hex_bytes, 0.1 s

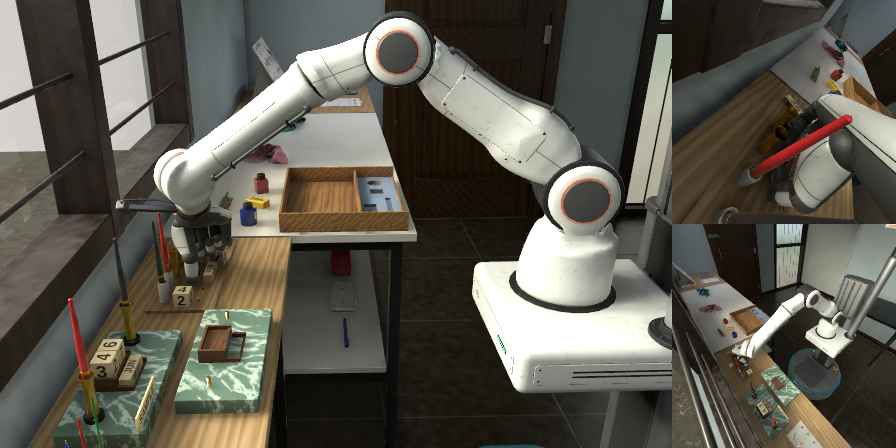R -293 581 1119, 0 100 2, -10 -2 99, 16, tips 24 41 155, 24 94 156, 9 62 105, -14 57 93, -30 55 85. Base. Camera 592, 0 39 92, 100 1 0

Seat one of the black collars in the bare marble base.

800800800800800800E898018238008017DE801800800800800800800800800800800800800
